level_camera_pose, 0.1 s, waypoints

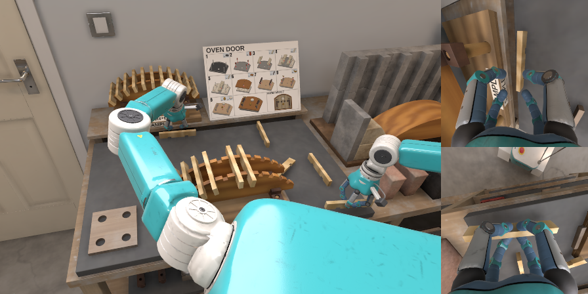R 421 700 580, -13 99 0, -76 -10 65, 13, tips 0 -13 121, 14 0 123, 0 13 123, -13 0 122. L -158 656 927, -9 88 46, 81 33 -49, 41, tips 0 27 123, 27 0 123, 0 -27 123, -27 0 123. Base. Camera 1551, 2 64 77, 100 -3 0
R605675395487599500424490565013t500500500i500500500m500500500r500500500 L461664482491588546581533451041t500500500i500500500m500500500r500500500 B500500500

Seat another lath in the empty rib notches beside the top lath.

R602671395488599499423491563000t500526480i461500463m500461463r538500464 L460664482492589546581532451041i501500500
